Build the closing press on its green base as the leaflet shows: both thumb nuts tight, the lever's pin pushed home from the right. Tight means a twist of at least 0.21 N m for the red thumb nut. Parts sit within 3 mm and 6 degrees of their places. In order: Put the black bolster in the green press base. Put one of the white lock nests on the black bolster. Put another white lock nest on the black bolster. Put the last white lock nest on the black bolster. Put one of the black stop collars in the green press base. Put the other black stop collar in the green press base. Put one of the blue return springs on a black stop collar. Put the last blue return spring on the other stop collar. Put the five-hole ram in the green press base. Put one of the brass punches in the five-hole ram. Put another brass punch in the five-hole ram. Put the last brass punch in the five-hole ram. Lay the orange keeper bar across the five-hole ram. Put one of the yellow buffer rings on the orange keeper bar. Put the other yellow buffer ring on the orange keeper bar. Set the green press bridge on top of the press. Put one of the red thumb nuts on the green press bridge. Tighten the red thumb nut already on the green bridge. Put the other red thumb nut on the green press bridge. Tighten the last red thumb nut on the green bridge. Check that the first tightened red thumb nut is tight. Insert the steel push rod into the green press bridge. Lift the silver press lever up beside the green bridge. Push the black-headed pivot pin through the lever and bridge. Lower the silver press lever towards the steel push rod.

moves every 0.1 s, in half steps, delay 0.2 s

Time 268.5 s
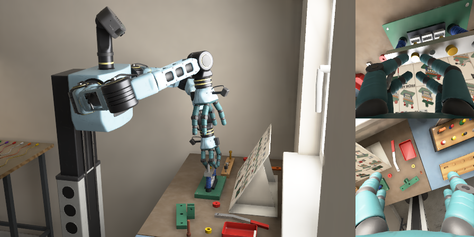C516 R526601580514598490443500418112t519434631i519566631m481566631r481434631e456565545 L536671668517598489549501587018t518517630i519482630m481488628r481510628e509587742

L536446551m500497501r500505501e484470538
L560454586i500501501m500495502r500507502e472472555
L580462612t500501500i500500501m500494502r500507502e464478561
L590468627i500499501m500495502r500506502e461482560
L592472635m500496501
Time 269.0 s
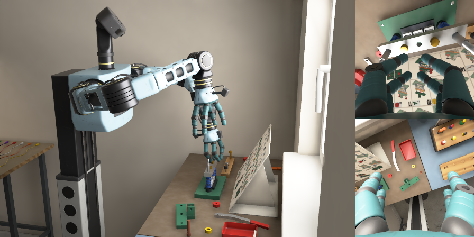C516 R526601580514598490443500418112t519434631i519566631m481566631r481434631e456565545 L543664677518598489549501587021t518519631i519481630m481485629r481515629e504583751

L589476638502500499500m500497501
L581488643
L568504649
L552524653
L538542656
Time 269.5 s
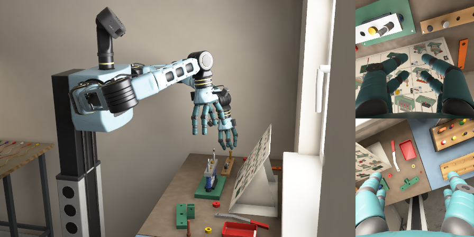C516 R526601581514598490443500418112t519434631i519566631m481566631r481434631e456565545 L561659704517598489549501587023t518520631i519481631m481481631r481519631e497582760

L526554655
L518562653504498498500
L514562646
L512558633e499520498
L509546608e503516494
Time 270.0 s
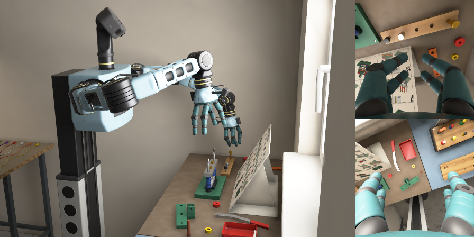C516 R526601581514598490443500418112t519434631i519566631m481566631r481434631e456565545 L568668732517598489549501587023t518520631i519481631m481480631r481519631e492585765

L505534579
L502520546
hold
hold
hold
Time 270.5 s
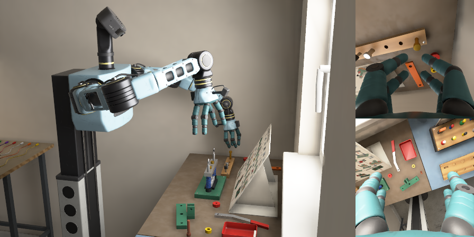C516 R526601581514598490443500418112t519434631i519566631m481566631r481434631e456565545 L570677753517598490549501587023t518520631i519481631m481480631r481519631e492588764

hold
L496518497
L495536496
L495546496
L495540496
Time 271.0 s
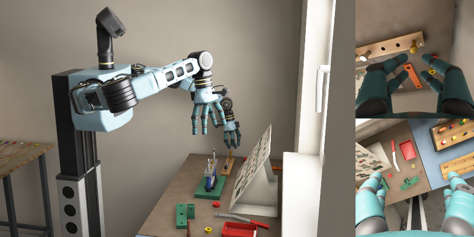C516 R526601581514598490443500418112t519434631i519566631m481566631r481434631e456565545 L570679754518598490549500587023t518520631i519481631m481480631r481519631e492589764

L496526497
hold
hold
L497500499
hold
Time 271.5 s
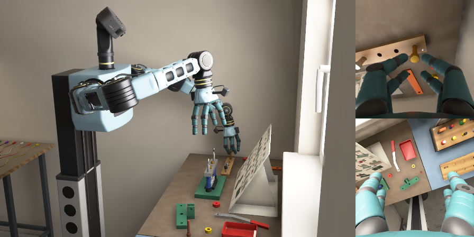C516 R526601581514598490443500418112t519434631i519566631m481566631r481434631e456565545 L570686754518598490549500587023t518520631i519481631m481480631r481519631e494592762

hold
Lt500496500i500505500m500505500r500496500
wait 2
Lt500496500i500505500m500505500r500496500
Lr500496500
Lt500498500i500504499m500504499r500496499
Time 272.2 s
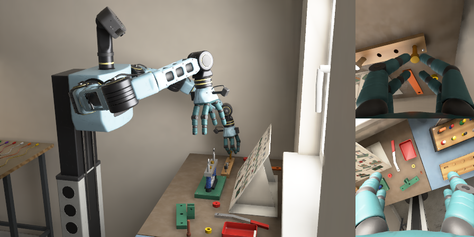C516 R526601581514598490443500418112t519434631i519566631m481566631r481434631e456565545 L570686754518598490549500587015t518516631i519485631m481485631r481516631e494592762

Lt500495498i500511495m500509496r500491496
Lt500490496i500517492m500515493r500486493
L496484497t500490495i500517492r500487494
L495458496t500489495i500517492m500511495r500490495
L488434477t500489496i500517493m500509496r500491496
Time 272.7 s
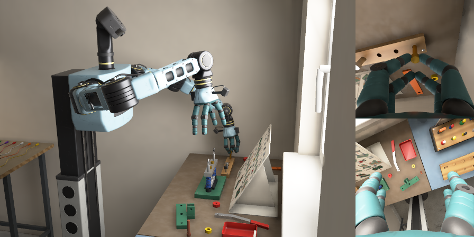C516 R526601581514598490443500418112t519434631i519566631m481566631r481434631e456565545 L570686754518598490549500587010t518514630i519487630m481494628r481507628e494592762

L476418445
L464414408
L454414380500502500500
L451420361500506500500
L450426350498510501500
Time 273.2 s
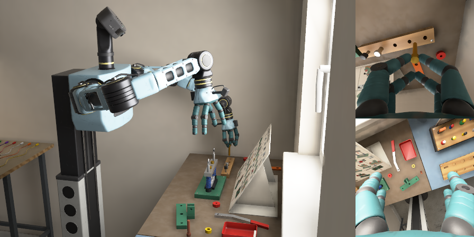C516 R526601581514598490443500418112t519434631i519566631m481566631r481434631e456565545 L566671742518598490549499587010t518513630i519487631m481495628r481506628e489585768

L453436344498514501500e523482484
L458446340498520501500e540482468
L459456334498524501500
L459460334498528501500
L459462334500528500500
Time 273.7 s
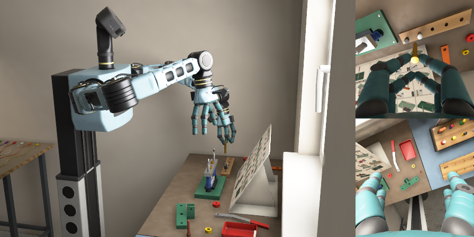C516 R526601581514598490443500418112t519434631i519566631m481566631r481434631e456565545 L557658711517598488557500582010t518513630i519487631m481495628r481506628e492581765

L459460334500528500500
L451472345500532500500e560490424
L437492370498542501500e546494436
L428512409498544501500
L430526453498540501500
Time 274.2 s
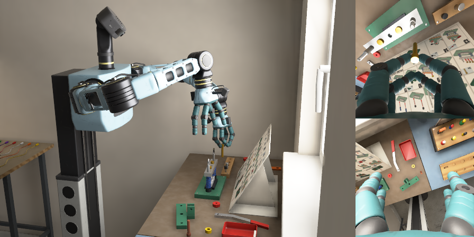C516 R526601580514598490443500418112t519434631i519566631m481566631r481434631e456565545 L549653679514598486574499568010t518513630i519487631m481495628r481506628e504579752

L447528485498530501500
hold
hold
L494502501
hold
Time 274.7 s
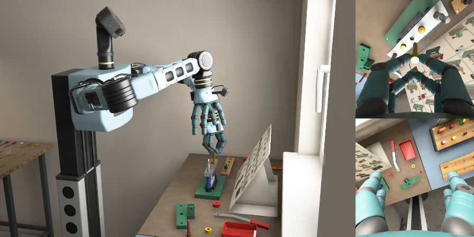C516 R526601581514598490443500418112t519434631i519566631m481566631r481434631e456565545 L540657673511598482585500552010t518513630i519487631m481495628r481506628e505581750

hold
hold
L492500502
L488502504
L487504505
L485504506
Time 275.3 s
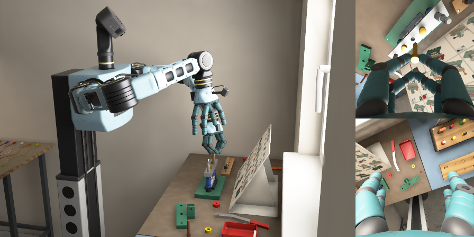C516 R526601581514598490443500418112t519434631i519566631m481566631r481434631e456565545 L539657673511598482586500552010t518513630i519487631m481495628r481506628e505581751

L488504506501500502500
L491506505
L495506503
L497508499
L497510499
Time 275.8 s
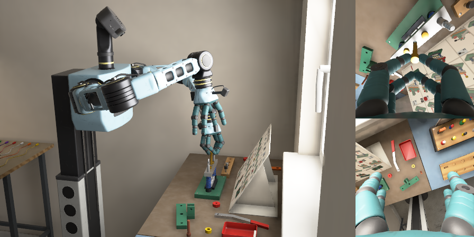C516 R526601581514598490443500418112t519434631i519566631m481566631r481434631e456565545 L537658674510598482586501552010t518513630i519487631m481495628r481506628e504581752

L497512499
L498510501
hold
hold
hold
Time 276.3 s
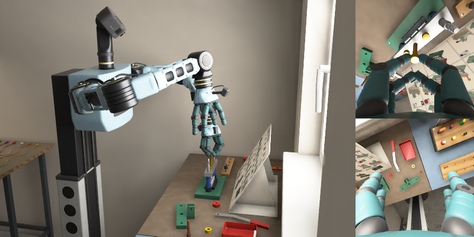C516 R526601581514598490443500418112t519434631i519566631m481566631r481434631e456565545 L537660674510598483586501552010t518513630i519487631m481495628r481506628e504582751

hold
L498516501
L498534501
L498548501
L497550499
L496542500
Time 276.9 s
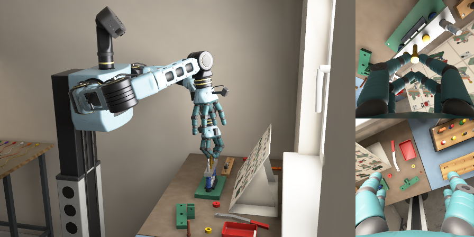C516 R526601581514598490443500418112t519434631i519566631m481566631r481434631e456565545 L537663674510598483586501552010t518513630i519487631m481495628r481506628e504583751

L497530499
L496518502
hold
hold
hold
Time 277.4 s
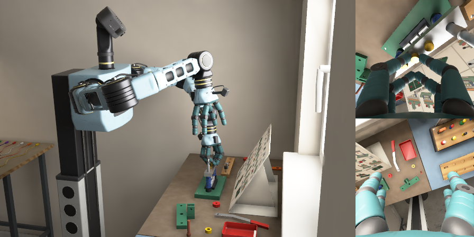C516 R526601581514598490443500418112t519434631i519566631m481566631r481434631e456565545 L537671674510598483586501552010t518513630i519487631m481495628r481506628e505587749

hold
Lt500495498i500509496m500505498r500495498
Lt500500499i500500501m500499500r500499500
Lt500502500i500498500m500498500r500502500
Lt500504500i500495500m500496500r500504500
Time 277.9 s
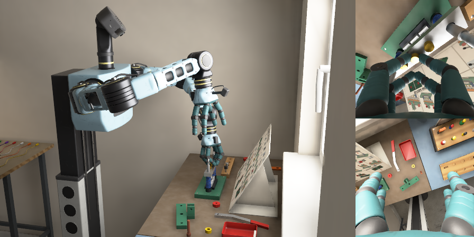C516 R526601581514598490443500418112t519434631i519566631m481566631r481434631e456565545 L537671674510598483586501552011t518514630i519487631m481494628r481507628e505587749

Lt500510500i500488500m500487501r500512501
Lt500515500i500482500m500482502r500517502
Lt500517500i500482500m500483502r500516502
Lt500514501i500492500r500511502
Lt500508501i500499500m500494501r500507501
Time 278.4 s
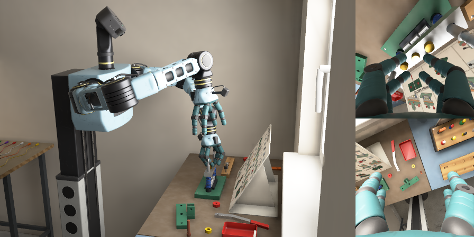C516 R526601581514598490443500418112t519434631i519566631m481566631r481434631e456565545 L537671674510598483586501552034t518525630i519475631m481481630r481519629e505587749

Lt500497501i500503500
Lt500494500
Lt500493500
Lm500499500
hold
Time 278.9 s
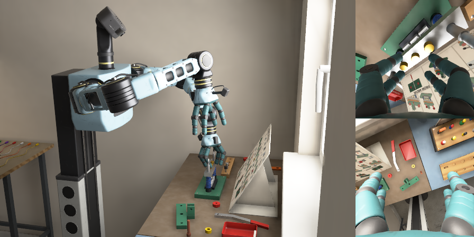C516 R526601581514598490443500418112t519434631i519566631m481566631r481434631e456565545 L537672674510598483586501552043t518531631i519471631m481473631r481528631e505587749

L496486505
L492464515500502500500
L493438535504510503500
L502412555512522505500e480458535
L512400579520534508500e478452536
L520398600526544511500
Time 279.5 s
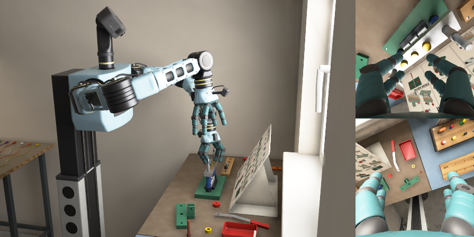C516 R526601580514598490443500418112t519434631i519566631m481566631r481434631e456565545 L536667676509598483586501550040t518528631i519472631m481472631r481528631e504585752

L524406616531550511500
L524420629532554510500
L524434634534552509500
L522446630532550506500
L519456614529542503500
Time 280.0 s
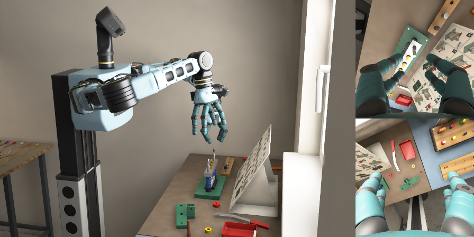C516 R526601581514598490443500418112t519434631i519566631m481566631r481434631e456565545 L540648696502600498597499524040t518528631i519472631m481472631r481528631e497577760

L515466589523532501500
L509476561516522501500
L504486534512512501500
hold
hold
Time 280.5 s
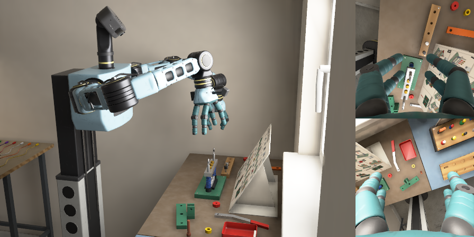C516 R526601581514598490443500418112t519434631i519566631m481566631r481434631e456565545 L544640718501599515600500496040t518528631i519472631m481472631r481528631e492575766

hold
hold
B500501499
B501505491
B503514477
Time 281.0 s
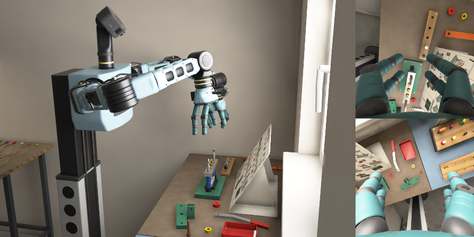C516 R526601581514598490443500418112t519434631i519566631m481566631r481434631e456565545 L545639720501598518600500494040t518528631i519472631m481472631r481528631e491575766

B506524461
B509532448
B510537438
B511539434
B511539434
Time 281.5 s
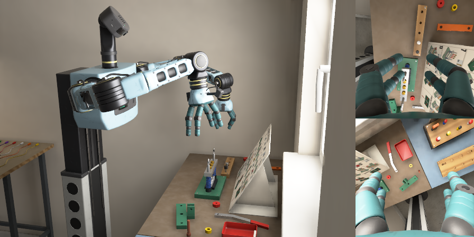C516 R520601576513598488433500426112t519434631i519566631m481566631r481434631e445565552 L557639712503598517598500480040t518528631i519472631m481472631r481528631e515575764

B510536439
B508531447
B506524460
B504515476
hold
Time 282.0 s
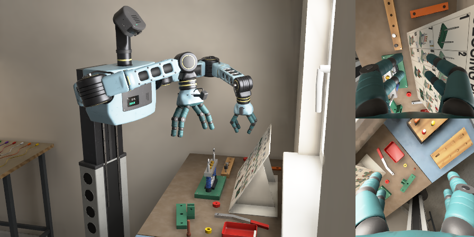C516 R510601572510598485418500443112t519434631i519566631m481566631r481434631e431565564 L577639696507598516591500459040t518528631i519472631m481472631r481528631e545575756

hold
hold
hold
hold
L481512507
